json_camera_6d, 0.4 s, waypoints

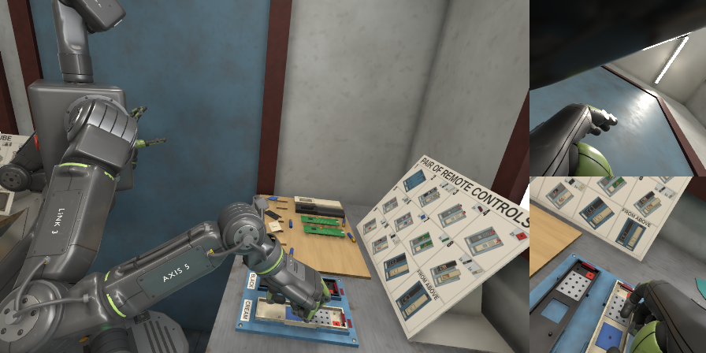R 58 249 521, -6 86 51, 99 11 -7, 23, tips 16 21 106, 17 73 107, 6 43 74, -10 40 66, -21 39 59. L -379 -174 921, 86 -50 13, 43 83 36, 96, tips 15 12 123, 21 -106 124, 4 -106 125, -13 -107 122, -28 -104 102. Base. Camera 435, 8 -94 -33
{"right": {"position": [0.058, 0.249, 0.521], "rotation": [0.110, -0.500, 0.859, 0.992, 0.106, -0.065], "gripper": 0.023, "thumb": [0.016, 0.021, 0.106], "index": [0.017, 0.073, 0.107], "middle": [0.006, 0.043, 0.074], "ring": [-0.010, 0.040, 0.066], "little": [-0.021, 0.039, 0.059]}, "left": {"position": [-0.379, -0.174, 0.921], "rotation": [0.286, 0.248, -0.925, 0.432, 0.829, 0.356], "gripper": 0.096, "thumb": [0.015, 0.012, 0.123], "index": [0.021, -0.106, 0.124], "middle": [0.004, -0.106, 0.125], "ring": [-0.013, -0.107, 0.122], "little": [-0.028, -0.104, 0.102]}, "base": [0.000, 0.000, 0.000]}

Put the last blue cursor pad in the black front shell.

{"right": {"position": [0.057, 0.188, 0.593], "rotation": [-0.063, -0.495, 0.867, 0.994, 0.049, 0.100], "gripper": 0.024, "thumb": [0.016, 0.020, 0.106], "index": [0.017, 0.074, 0.108], "middle": [0.006, 0.044, 0.074], "ring": [-0.010, 0.040, 0.066], "little": [-0.021, 0.039, 0.059]}, "left": {"position": [-0.379, -0.174, 0.922], "rotation": [0.290, 0.239, -0.927, 0.423, 0.837, 0.348], "gripper": 0.096, "thumb": [0.015, 0.012, 0.123], "index": [0.021, -0.106, 0.124], "middle": [0.004, -0.106, 0.125], "ring": [-0.013, -0.107, 0.122], "little": [-0.028, -0.104, 0.102]}, "base": [0.000, 0.000, 0.000]}
